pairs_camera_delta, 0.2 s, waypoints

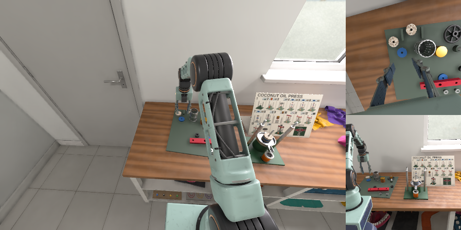R 66 -29 892, 1 65 76, 100 1 -1, 59. Base. Camera 737, 0 -70 -71

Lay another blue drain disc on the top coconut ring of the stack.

position x=-4 y=+14 z=+42 rotation rx=+0.7 ry=-0.2 rz=+0.2 | base forward=+0 left=+0 turn_left=+0.0
